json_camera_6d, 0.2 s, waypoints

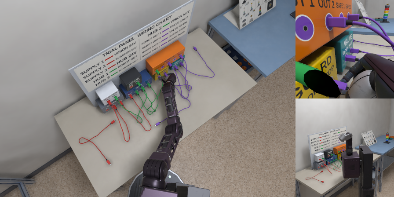R 135 -163 1454, -36 -26 90, 80 -57 16, 3, tips 13 27 105, 13 49 106, 5 37 58, -8 33 52, -17 33 47. Base. Camera 1322, -1 -38 -92
{"arm": {"position": [0.135, -0.163, 1.454], "rotation": [-0.473, -0.776, -0.417, 0.804, -0.574, 0.156], "gripper": 0.003, "thumb": [0.013, 0.027, 0.105], "index": [0.013, 0.049, 0.106], "middle": [0.005, 0.037, 0.058], "ring": [-0.008, 0.033, 0.052], "little": [-0.017, 0.033, 0.047]}, "base": [0.000, 0.000, 0.000]}

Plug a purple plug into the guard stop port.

{"arm": {"position": [0.135, -0.163, 1.454], "rotation": [-0.474, -0.776, -0.417, 0.803, -0.575, 0.156], "gripper": 0.000, "thumb": [0.013, 0.040, 0.101], "index": [0.015, 0.036, 0.101], "middle": [0.005, 0.037, 0.054], "ring": [-0.008, 0.033, 0.049], "little": [-0.017, 0.033, 0.044]}, "base": [0.000, 0.000, 0.000]}
